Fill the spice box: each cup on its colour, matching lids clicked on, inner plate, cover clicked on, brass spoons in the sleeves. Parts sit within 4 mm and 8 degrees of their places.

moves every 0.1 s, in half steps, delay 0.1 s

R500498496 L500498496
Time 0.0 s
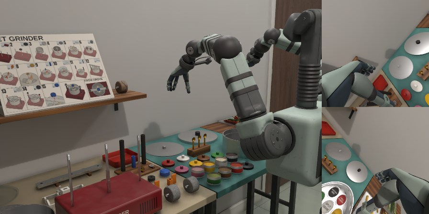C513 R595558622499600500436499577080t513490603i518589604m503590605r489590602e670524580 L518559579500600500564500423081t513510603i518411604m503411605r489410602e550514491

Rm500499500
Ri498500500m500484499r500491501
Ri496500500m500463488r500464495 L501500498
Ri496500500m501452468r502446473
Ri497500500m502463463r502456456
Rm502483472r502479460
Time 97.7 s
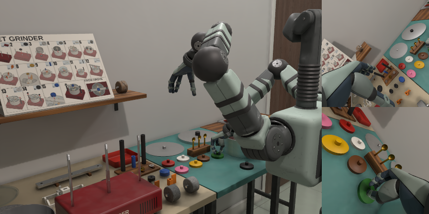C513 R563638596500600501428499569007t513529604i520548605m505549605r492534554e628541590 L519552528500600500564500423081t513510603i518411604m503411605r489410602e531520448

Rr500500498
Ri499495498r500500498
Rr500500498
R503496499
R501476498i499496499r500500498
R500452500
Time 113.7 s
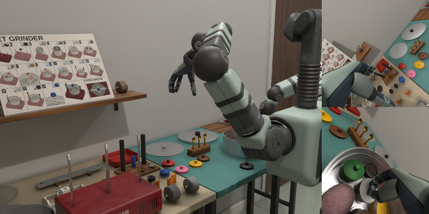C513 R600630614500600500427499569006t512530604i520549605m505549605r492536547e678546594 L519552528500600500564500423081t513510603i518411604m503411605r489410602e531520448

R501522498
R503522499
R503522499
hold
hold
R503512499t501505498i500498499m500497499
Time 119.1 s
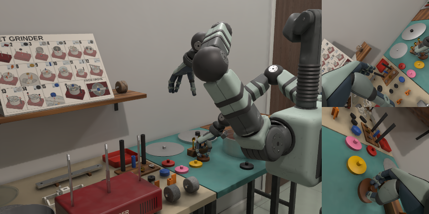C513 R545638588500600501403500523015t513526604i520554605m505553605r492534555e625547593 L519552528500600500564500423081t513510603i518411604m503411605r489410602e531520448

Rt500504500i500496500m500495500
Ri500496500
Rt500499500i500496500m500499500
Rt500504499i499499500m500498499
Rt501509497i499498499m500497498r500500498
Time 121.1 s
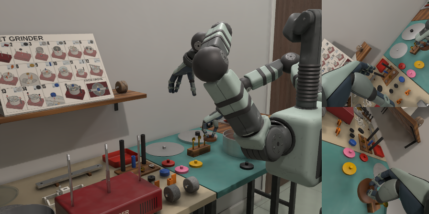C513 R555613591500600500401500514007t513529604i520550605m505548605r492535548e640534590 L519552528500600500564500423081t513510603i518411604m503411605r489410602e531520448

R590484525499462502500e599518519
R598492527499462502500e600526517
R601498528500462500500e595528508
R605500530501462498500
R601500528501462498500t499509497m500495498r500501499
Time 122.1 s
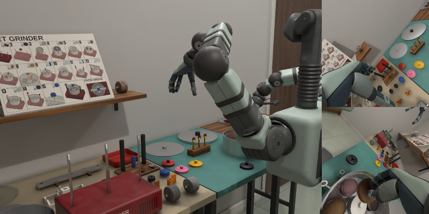C513 R604611606499600500414499449006t512529604i521549605m506548606r492536547e683543590 L520552528500600500564500423081t513510603i518411604m503411605r489410602e531520448

R559512516501478498500
R547516513501488498500
R532518508
R517516501
R507508499
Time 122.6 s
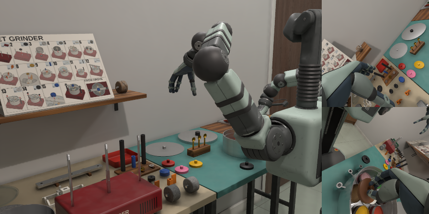C513 R616615610499600500422499438006t512529604i521549605m506548606r492536547e687543588 L520552528500600500564500423081t513510603i518411604m503411605r489410602e531520448

R501502498
hold
hold
Rt501511497i499497499m499494497
hold
R499498497
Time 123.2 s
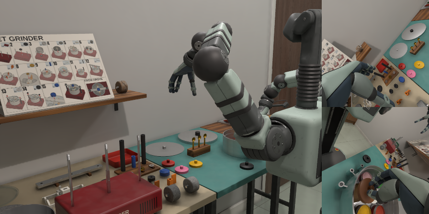C513 R616616610500600500422500438006t512529604i521549605m505548606r492536547e687543589 L519552528500600500564500423081t513510603i518411604m503411605r489410602e531520448

hold
hold
hold
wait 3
R501518494
R500540491e500522515
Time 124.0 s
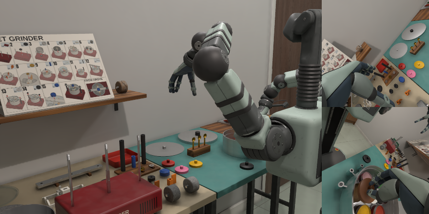C513 R616616610500600500422500438006t513530604i520549605m505548605r492536547e687543589 L520552528500600500564500423081t513510603i518411604m503411605r489410602e531520448

R501552492
R502550496
R502542496
R499528497
R499514497
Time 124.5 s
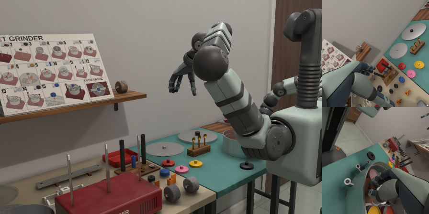C513 R616627609500600500422500438006t513530604i520549605m505548605r492536547e686548592 L520552528500600500564500423081t513510603i518411604m503411605r489410602e531520448

R501504498
hold
hold
R499506497
R499512497
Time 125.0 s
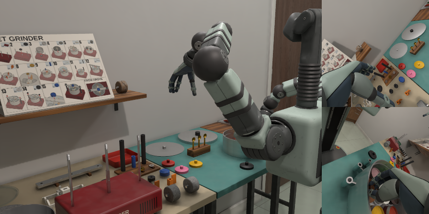C513 R616629609500600500422500438006t513530604i520549605m505548605r492536547e686549593 L520552528500600500564500423081t513510603i518411604m503411605r489410602e531520448

R501518498
R502524496
R503524497498500499500
hold
hold
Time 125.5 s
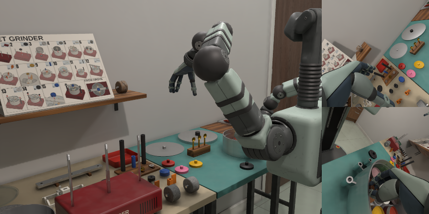C513 R616630609499600501422500438006t513530604i520549605m505548605r492536547e685549593 L520552528500600500564500423081t513510603i518411604m503411605r489410602e531520448

hold
R503512497t500508497m500496498
R503502497t500503499i500499499m500499499
R503498497t500499500i500501500m500501500
R503496497
R502496496t500499500i500501500m500501500
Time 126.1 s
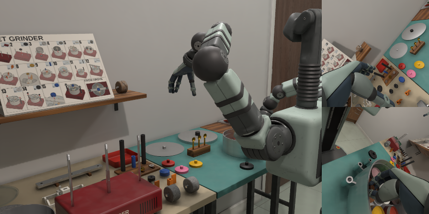C513 R616630609500600500422500438007t513529604i521550605m505549605r492536547e685549593 L519552528500600500564500424081t513510603i518411604m503411605r489410602e531520448

R502492496t500499500i500501500
R497476497t500497500i500503500m500503500
R489454495t500498500i500501500m500502500
R471438487502504501500t500496500i500504500m500505500r500499502
R455436478502510501500t500496500r500499504
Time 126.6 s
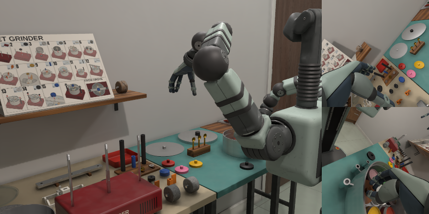C513 R615625609500600500422499438013t513526604i521553605m505552605r492536547e686547592 L520552528500600500564500423081t513510603i518411604m503411605r489410602e531520448

R444448473505522502500r500498505
R441466471508532501500r500499505
R436482467508538501500i499501500m501501500r500499504e495500502
R431490464507540503500r500500503e478492505
R423494463507540503500r500500502e457480507
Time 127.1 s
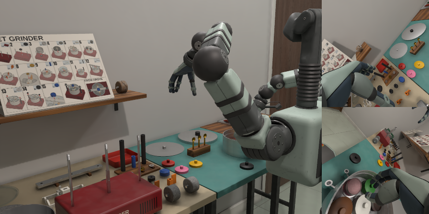C513 R601614602499600505410501456020t513523604i520556605m505556605r492534553e685544590 L520552528500600500564500423081t513510603i518411604m503411605r489410602e531520448

R417496460507538503500
R415500459507538503500
R415498459509538504500
R415498459510540502500
R417500460508540501500
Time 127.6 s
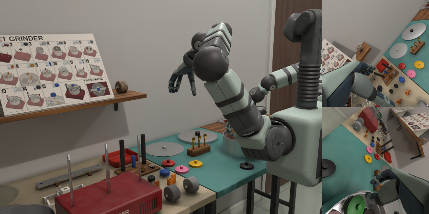C513 R580613593499599512401501489021t513522604i520556605m506556605r492534555e668535591 L519552528500600500564500423081t513510603i518411604m503411605r489410602e531520448

R417498460507538503500
R416498462509538504500
R417500460509538504500e372478444
R419500461507538503500e375488437
R424502465507538503500e383498429
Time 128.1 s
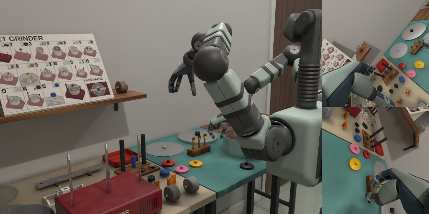C513 R558614583503598519403498523021t513522604i520556605m506556605r492534555e636525580 L519552528500600500564500423081t513510603i518411604m503411605r489410602e531520448

R429506468507540503500e388508423
R439512470509540504500e400522426
R448518474510536502500
R453532477505522502500
R458544481502510501500e441548480
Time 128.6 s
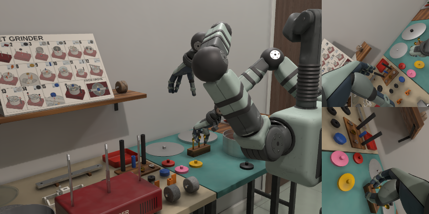C513 R540616574508597524416493554021t513522604i520556605m506556605r492534555e608528561 L519552528500600500564500423081t513510603i518411604m503411605r489410602e531520448

R474542490e460548506
R491534496e477534512
R501518498
hold
hold
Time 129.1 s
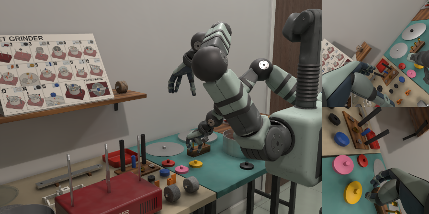C513 R533625572509597525419493558021t513522604i520556605m506556605r492534555e599537559 L519552528500600500564500423081t513510603i518411604m503411605r489410602e531520448

hold
hold
hold
R504498502
R505498502
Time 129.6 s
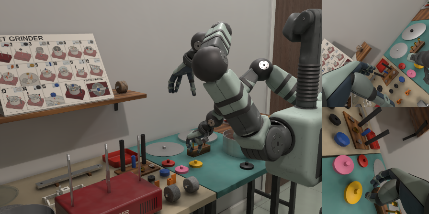C513 R533625572509596525419493558021t513522604i520556605m506556605r492534555e599537559 L519552528500600500564500423081t513510603i518411604m503411605r489410602e531520448

hold
hold
hold
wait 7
R503516499
R504534500e487528514
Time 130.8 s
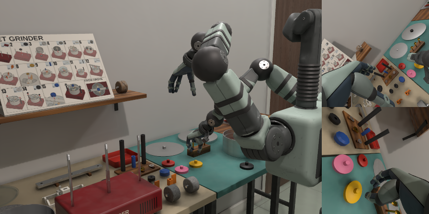C513 R534625572509596525419493558021t513522604i520556605m506556605r492534555e599537560 L519552528500600500564500423081t513510603i518411604m503411605r489410602e531520448

R505546498e483542523
R504548500e482542520
R505540498
R505528498
R503514499
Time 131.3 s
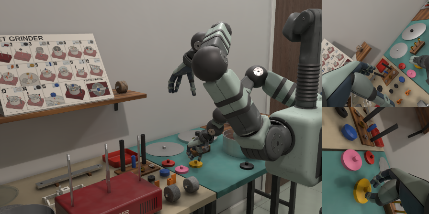C513 R534636572509597525419493558021t513522604i520556605m506556605r492534555e596545563 L519552528500600500564500423081t513510603i518411604m503411605r489410602e531520448

hold
hold
hold
Rt500503500i500498500m500496500
Rt500505500i500496500m500495500
Rm500495500
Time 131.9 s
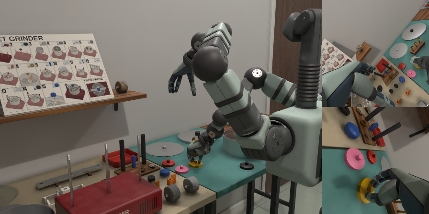C513 R534638572509597525419493558019t513523604i520555605m506554605r492534555e595546563 L519552528500600500564500423081t513510603i518411604m503411605r489410602e531520448

Rt500504500i500496500m500495500
Rt500504500i500496500m500500499
Rt500504500i500496500
Rt500504500i500496500m500501500
Rt501502499i500500499m500497500
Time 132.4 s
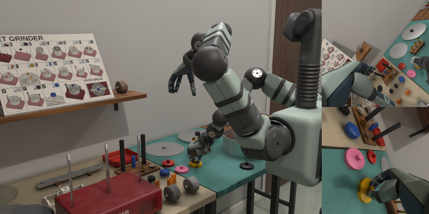C513 R534638572509597525419493558010t512528605i520550605m506552605r492534555e595546563 L519552528500600500564500423081t513510603i518411604m503411605r489410602e531520448

Rt501506498i500498499m499495499r500500499
Rt502510496i499496498m499494498r500500497
Rt501509497i499496499
Ri499496499
Rr500500498
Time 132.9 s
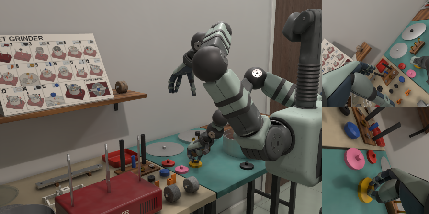C513 R534638572509597525419493558007t513530604i520550605m505550605r492534553e595546563 L519552528500600500564500423081t513510603i518411604m503411605r489410602e531520448

Rr500500498
Rt500509497m500495498r500500498
R503486499i499495498r500500498
R503466499r500500498
R507436503r500501498
R516410509
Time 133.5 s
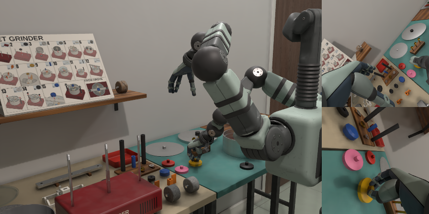C513 R534635572509597525419493558007t512530604i520549605m505550605r492534549e596544563 L519552528500600500564500423081t513510603i518411604m503411605r489410602e531520448

R533398519
R555408534r500501499
R575430547
R588458558e590468554
R597480562e591484561
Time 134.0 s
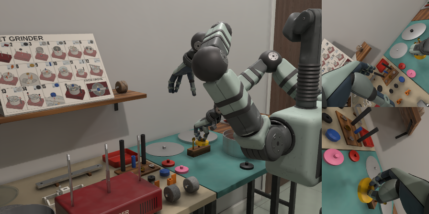C513 R544613578508596525419492558007t512530604i519549605m505550605r492536548e612529568 L519552528500600500564500423081t513510603i518411604m503411605r489410602e531520448

R598494564
R600498565
R601500563
R599498563
R599498563
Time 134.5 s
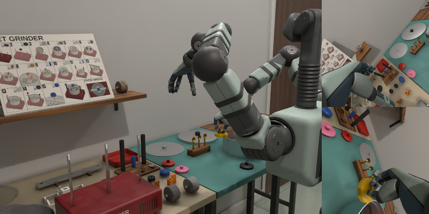C513 R569610595509596525419492558007t512530604i519549605m505550605r492536547e638526582 L519552528500600500564500423081t513510603i518411604m503411605r489410602e531520448

R600500565e626536537
R598500564e631548531
R599500563500502500500e631556520
R599500563
R593506557
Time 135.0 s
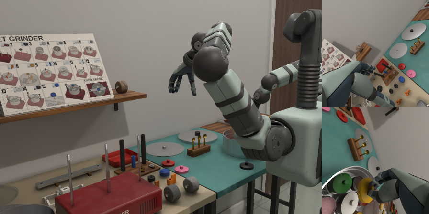C513 R594610612509597525419492558007t512530604i519549605m505550605r492536547e671536590 L519552528500600500564500423081t513510603i518411604m503411605r489410602e531520448

R580514552
R560518538
R538522524
R517518510
hold
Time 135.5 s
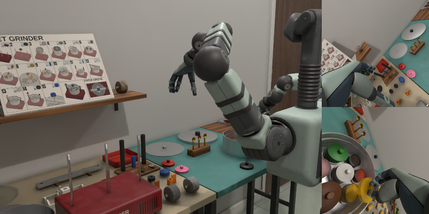C513 R612614624509597525419492558007t512530604i519549605m505550605r492536547e693552590 L520552528500600500564500423081t513510603i518411604m503411605r489410602e531520448

R501500498
hold
hold
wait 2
R498498495
hold
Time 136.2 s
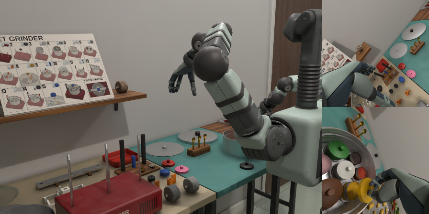C513 R613616625509596525419492558007t512530604i519549605m505550605r492536547e694554590 L520552528500600500564500423081t513510603i518411604m503411605r489410602e531520448

hold
hold
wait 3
R503518499
R502538501
R502550501
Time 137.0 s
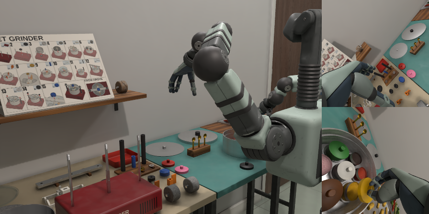C513 R613617624509596525419492558007t512530604i519549605m505550605r492536547e693554590 L519552528500600500564500423081t513510603i518411604m503411605r489410602e531520448

R503548499
R502538496
R502526496t500509497m500494497r500501499
R501514498
hold
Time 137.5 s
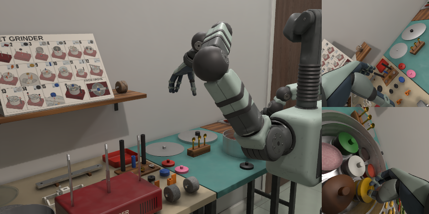C513 R613628625509596525419493558007t512530604i519549605m505550605r492536547e693558592 L520552528500600500564500423081t513510603i518411604m503411605r489410602e531520448

hold
hold
R499506497
R499512497
R501516498
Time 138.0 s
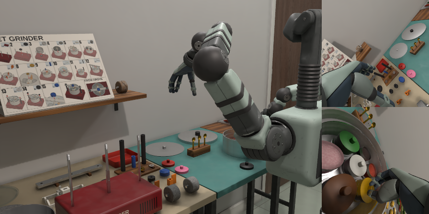C513 R613629625509596525419492558007t512530604i519549604m505550605r492537546e693559592 L520552528500600500564500423081t513510603i518411604m503411605r489410602e531520448

R503522497
R503522497i500497500
Rt503510497m500495498
hold
hold
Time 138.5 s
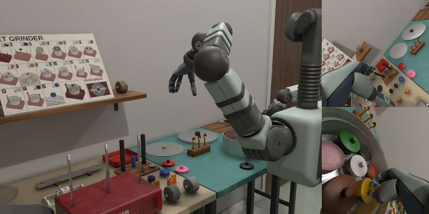C513 R612630625508596526419491559007t510529604i519547604m505550605r492537546e692559593 L520552528500600500564500423081t513510603i518411604m503411605r489410602e531520448

R505510498t502508498m500496499
R505500498t501503500i500499500m500499500
R503498497t500499500i499500500m500500499
R503496497i500501500m500501500
Rt499499500
R502492496t499499500i500501500m500501500
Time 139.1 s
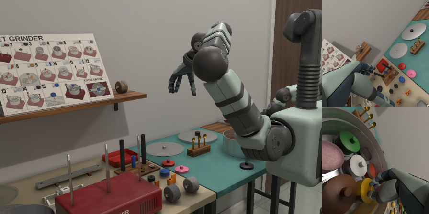C513 R613629625509596525419492558009t511528604i519549605m505551605r492537546e692558592 L519552528500600500564500424081t513510603i518411604m503411605r489410602e531520448

R498474495t499497500i500503500m500503500
R491454491t500500499i500501499m500501499
R472438479497498501500t500497500i500503500m500503500e475456497
R450432464497496501500t501497500i500504500r500499504e450434499
R428446450496494500500t502497501m500503501r500497505e427424502
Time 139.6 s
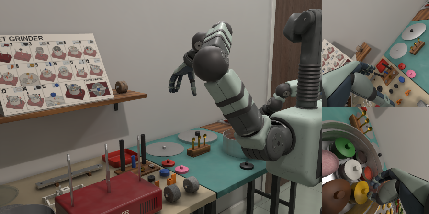C513 R611621623508597524419492558013t510526604i519551604m505553605r492537546e691553592 L520552528500600500564500423081t513510603i518411604m503411605r489410602e531520448

R416464442493492501500i500503500r500499505
R412484438490492502500m500501500r500499505
R412492438492492503500i500501501r500499504
R409498434493492501500r500499503
R411498435493492501500
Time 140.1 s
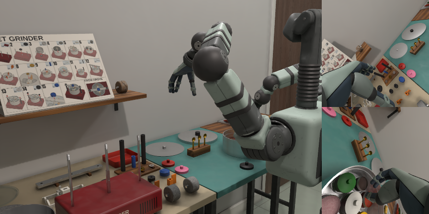C513 R590613609506598519415495553020t512523605i519556605m505556605r492534554e669536591 L519552528500600500564500423081t513510603i518411604m503411605r489410602e531520448

R411498435492494503500e401482490
R412498438494494504500
R412500438494492504500
R412498438495492502500
R412498438493492501500
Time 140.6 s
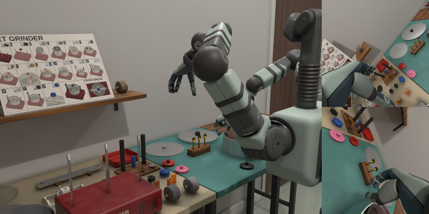C513 R566613592504599513412497548020t512523605i519556606m505556605r492534555e643530587 L519552528500600500564500423081t513510603i518411604m503411605r489410602e531520448

R412498438492492503500
R414500439492492503500e422514473
R412498438494494504500e423518472
R412500438495494502500
R414502439492492503500
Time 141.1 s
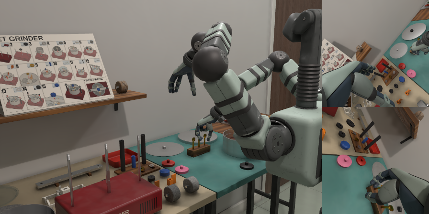C513 R542613575502600507409499542020t512523605i519556606m505556605r492534555e621532579 L519552528500600500564500423081t513510603i518411604m503411605r489410602e531520448

R414512439492490503500
R420522444492490503500
R436538453495494502500
R457546469
R479542484
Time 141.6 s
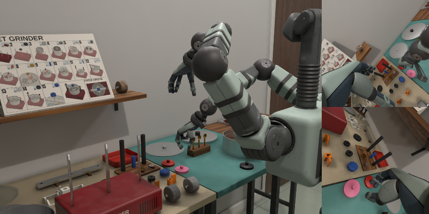C513 R521618560500600501407500536020t512523605i519556606m505556605r492534555e604539570 L519552528500600500564500423081t513510603i518411604m503411605r489410602e531520448

R494530493
R501516498
hold
hold
hold
